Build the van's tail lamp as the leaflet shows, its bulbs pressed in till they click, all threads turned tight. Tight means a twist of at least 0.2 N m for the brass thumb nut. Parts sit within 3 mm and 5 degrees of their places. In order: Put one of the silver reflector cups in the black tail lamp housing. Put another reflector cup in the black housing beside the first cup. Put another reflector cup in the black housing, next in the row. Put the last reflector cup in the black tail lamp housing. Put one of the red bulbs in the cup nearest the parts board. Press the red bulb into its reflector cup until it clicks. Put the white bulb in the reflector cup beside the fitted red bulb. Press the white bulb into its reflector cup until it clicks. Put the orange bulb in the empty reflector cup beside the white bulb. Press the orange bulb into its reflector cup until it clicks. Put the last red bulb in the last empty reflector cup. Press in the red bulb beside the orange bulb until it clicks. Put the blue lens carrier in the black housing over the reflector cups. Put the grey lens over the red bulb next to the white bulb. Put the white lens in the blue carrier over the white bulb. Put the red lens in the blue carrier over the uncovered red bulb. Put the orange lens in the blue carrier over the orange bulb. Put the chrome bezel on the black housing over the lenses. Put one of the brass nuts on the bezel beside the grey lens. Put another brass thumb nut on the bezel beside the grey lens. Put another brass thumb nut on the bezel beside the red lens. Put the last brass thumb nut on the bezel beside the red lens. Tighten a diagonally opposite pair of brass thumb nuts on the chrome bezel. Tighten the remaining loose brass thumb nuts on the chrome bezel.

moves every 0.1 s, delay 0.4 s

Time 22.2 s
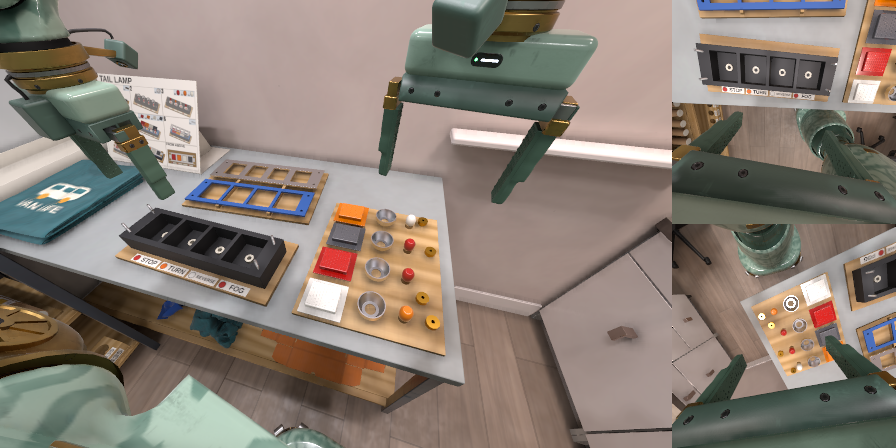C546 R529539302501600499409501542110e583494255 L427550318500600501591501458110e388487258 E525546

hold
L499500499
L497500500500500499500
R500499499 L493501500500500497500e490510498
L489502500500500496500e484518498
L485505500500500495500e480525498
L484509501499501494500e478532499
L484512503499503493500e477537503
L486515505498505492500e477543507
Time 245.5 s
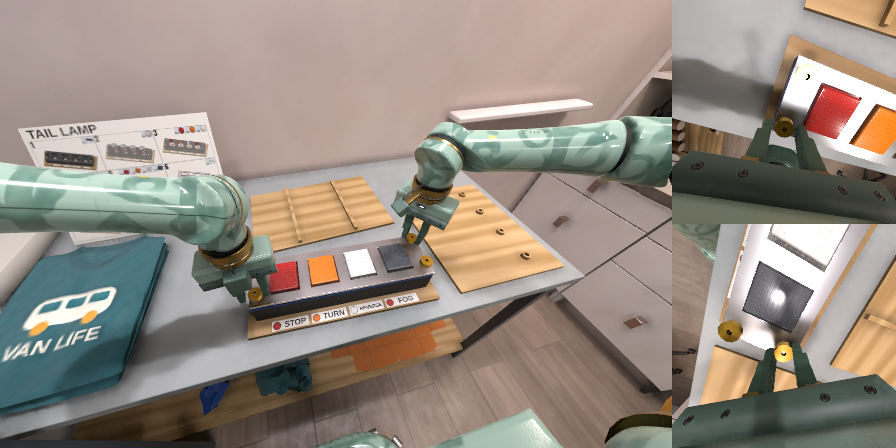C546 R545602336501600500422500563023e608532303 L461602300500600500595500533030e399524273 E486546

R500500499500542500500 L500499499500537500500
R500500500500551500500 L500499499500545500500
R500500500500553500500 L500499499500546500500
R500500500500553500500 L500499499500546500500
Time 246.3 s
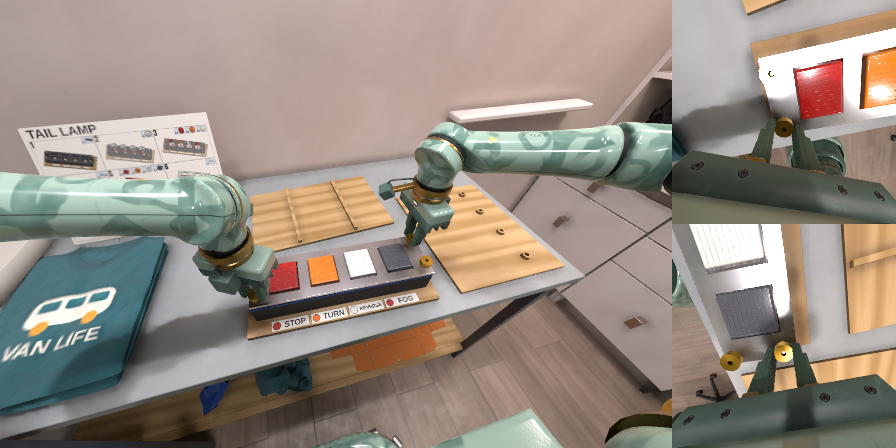C546 R545602336501600500492500600023e608535303 L460602300499600500593501463024e397531273 E486546

L501499500500544500500
L501499499500528500500
hold
hold
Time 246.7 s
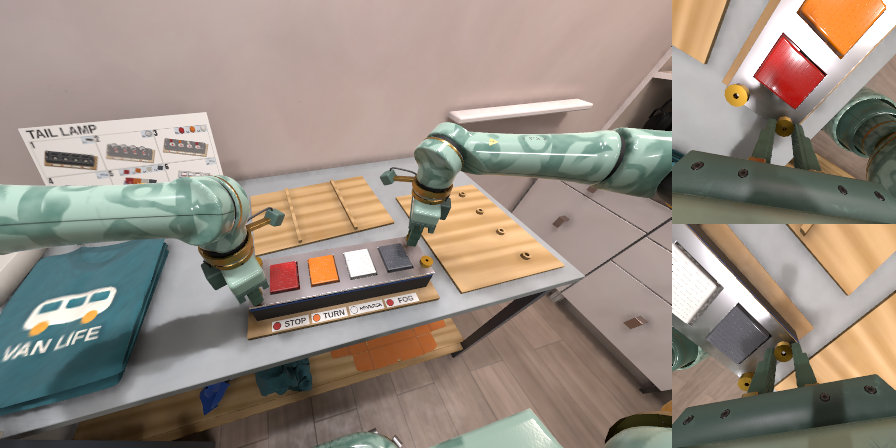C546 R545602335501600500529500596023e609536303 L460602300499600500547500412023e396537273 E486546

hold
R500500501500523500500 L501499499499523500500
R500500501500546500500 L501499499499545500500
R500500501501555500500e500504500 L501499499500554499500
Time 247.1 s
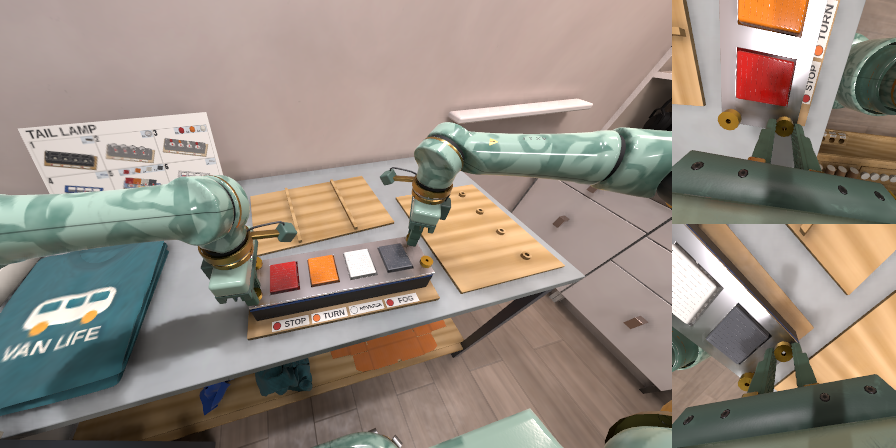C546 R545602335501600500529500596023e609536303 L460602300499600500516500401023e395539273 E486546

R500500501501555500500 L501499499500555499500
R500500501501555500500 L501499499500555500500
R501500502501555500500 L501499499500555500500e501519499
R501500502501555500500 L501499499500556500500
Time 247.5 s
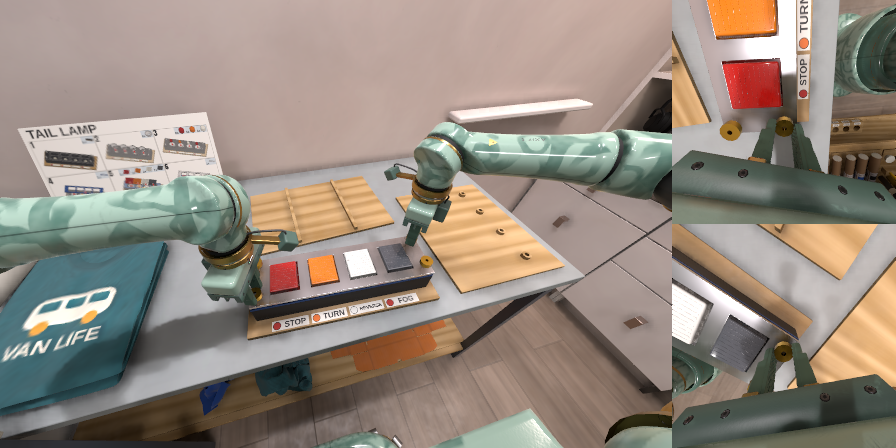C546 R545602335501600499567500575023e609538303 L460602300498600500474500403023e395544272 E486546

R501500501501557499500 L500499499500556500500
R501500500500557499500 L500500499500556500500
R501500499500556500500 L499500499500555500500e503519498
R501500499501555500500 L499500499500555501500
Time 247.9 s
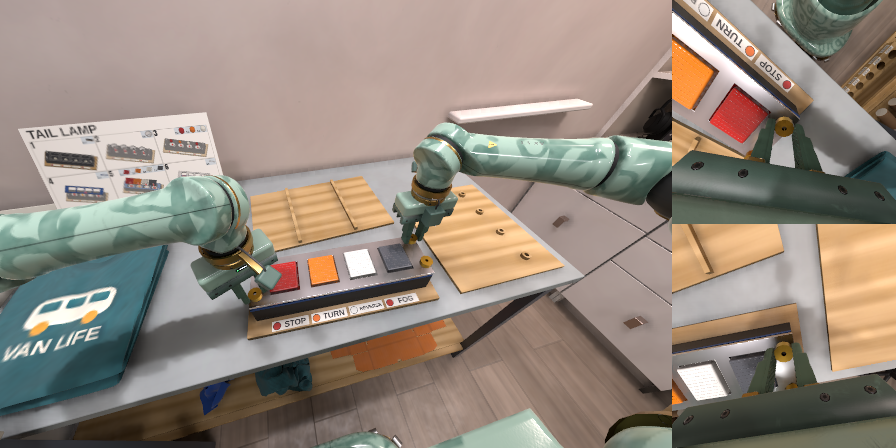C546 R544602335501600499600499505024e609541303 L461602301499600500412500452026e395551272 E486546

R501500499500551500500e500504499 L499500500501551500500
R500500500500533500500 L499500500500532500500
L499500500500512500500
hold
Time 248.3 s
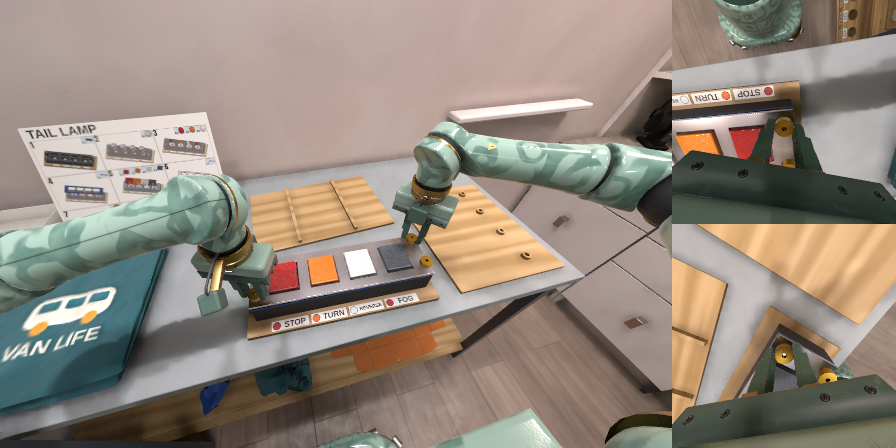C546 R545602336501600500571499430024e609544302 L461601300499600500405499531025e396558271 E486546

hold
L499500500500517501500
L499500500500532501500
L500500500501525500500
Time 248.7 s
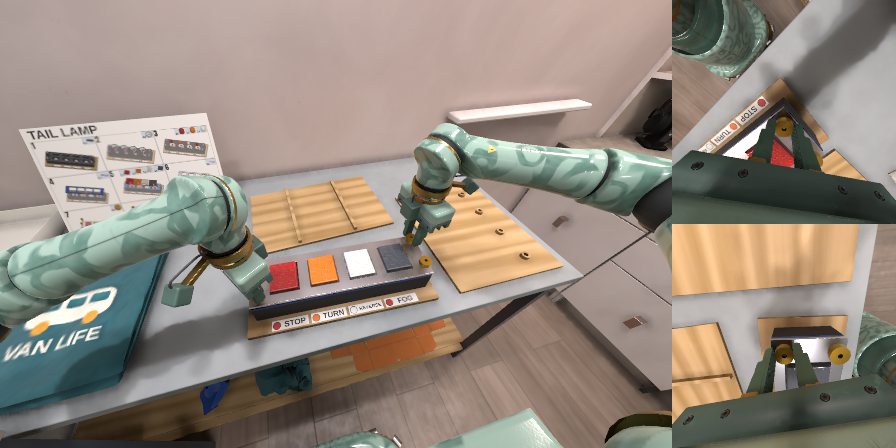C546 R545603336501600500539500408025e609545302 L460602301500600500424500565023e397562271 E486546

hold
L500500500500503500500
hold
hold
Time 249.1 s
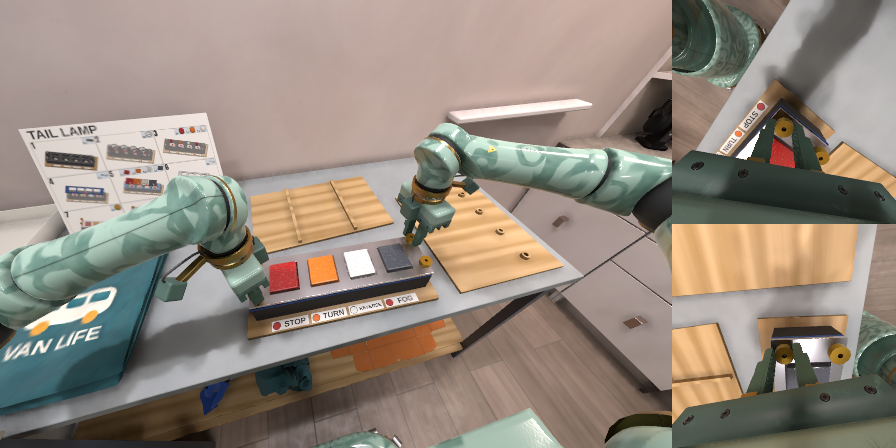C546 R545602336501600500539500408025e609545302 L460602300499600500445500583025e398564270 E486546

R499500500500501500510 L500500500500500500510
R500500500500501500509
R500500500500500500500
hold
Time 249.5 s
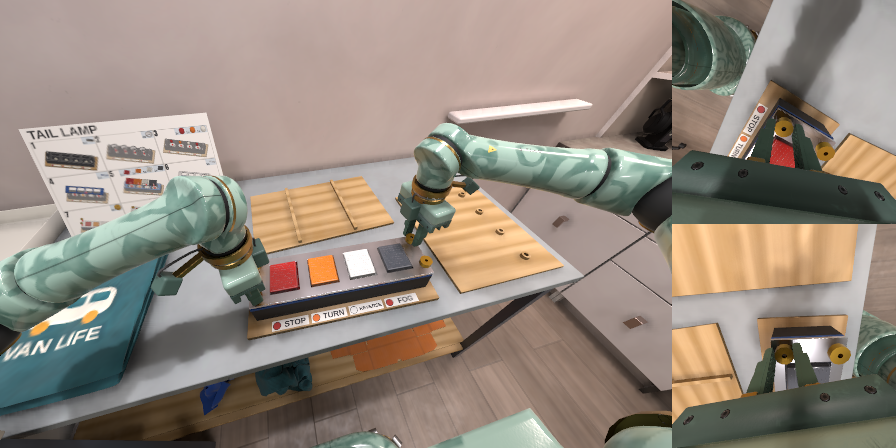C546 R545602336501600500539499408025e609545302 L461602301499600500448499585024e398564270 E486546

R500497499 L500498500
R500485496 L499488504500499500500e501494504
R501474492500497500500 L498479508500495500500
R503475485500482500500 L497482514500480500500
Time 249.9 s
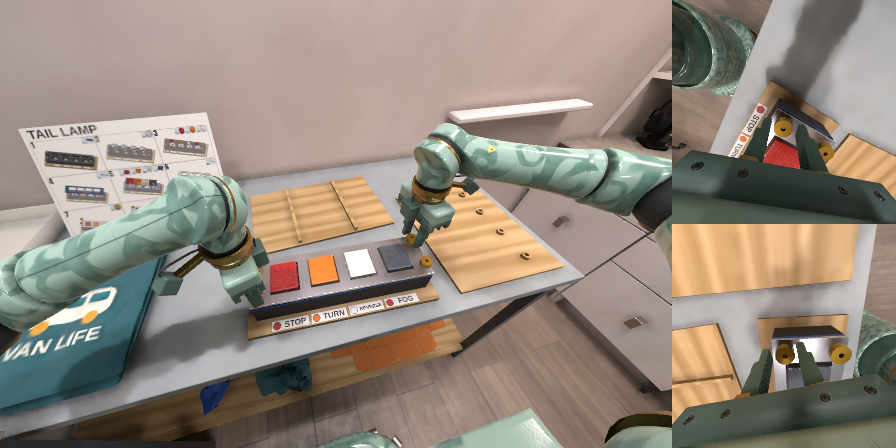C546 R545603336501600500538499408034e609545302 L461602300499600500448500585035e398564270 E486546

R504483478500466500500 L496491519500464500500
R505492473500459500500 L495498524500458500500
R505499472499458500500 L495499527500458500500
R505503477499467500500 L496500522501466501500
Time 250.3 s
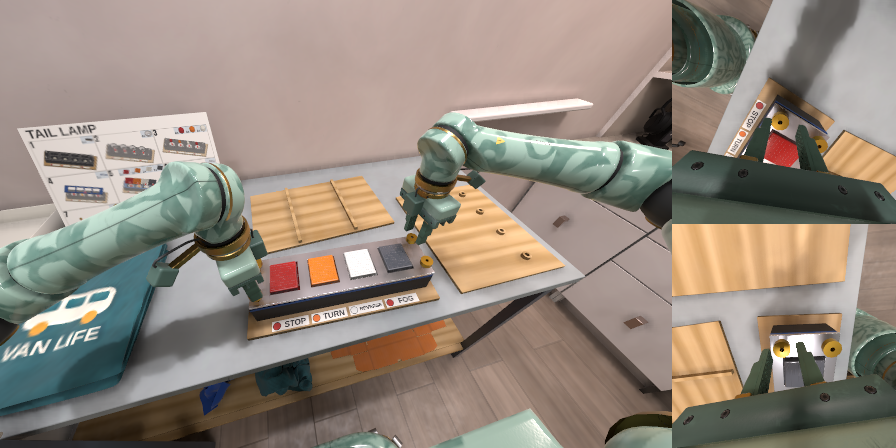C546 R545595333501600500543500410034e611541301 L460596303500600500442500581035e398558272 E486546

R504506483499479500500 L497501514501475501500
R502508489500490500500 L498502508501486500500
R500508495500497500500 L498503505500494500500
R500505498 L499504502
